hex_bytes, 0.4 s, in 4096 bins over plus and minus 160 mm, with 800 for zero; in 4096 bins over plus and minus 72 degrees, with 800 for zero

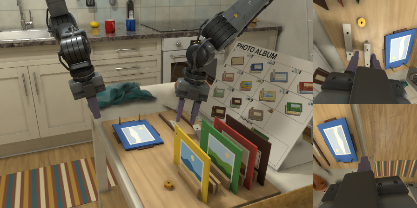R -184 377 797, 19 98 7, -91 21 -36, 0. L 95 397 810, -17 98 -6, -98 -17 1, 36. Base. Camera 1283, 0 40 92, 100 -1 0

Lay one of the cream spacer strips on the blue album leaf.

800800800800800800FFF83B7A07128CC7B67B89D1800800800
